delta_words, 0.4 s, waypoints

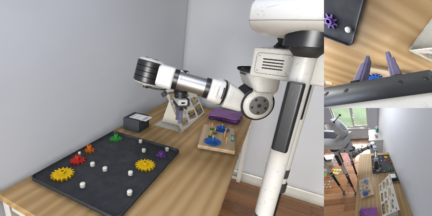R 109 421 1082, 0 100 0, -17 0 99, 36. Base. Camera 553, 2 32 95, 100 -5 0

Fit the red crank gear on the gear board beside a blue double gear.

R left 135 near 70 ccw 27 tipleft 1
